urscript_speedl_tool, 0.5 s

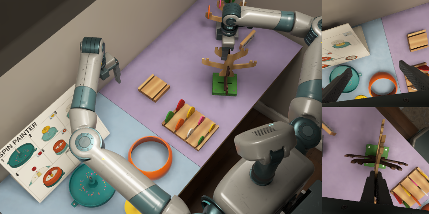R 239 1409 1100, 0 100 1, -8 1 -100, 6. L -259 1329 882, 0 100 0, 75 0 67, 128. Camera 1636, -2 86 51, 100 3 0

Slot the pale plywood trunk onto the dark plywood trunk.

speedl(in_tool([0.000, 0.001, 0.078, 0.00, 0.00, 0.00]), a=5) # right
rq_move(255) # right
speedl(in_tool([0.000, 0.000, 0.000, 0.00, 0.00, 0.00]), a=5) # left
rq_move(0) # left
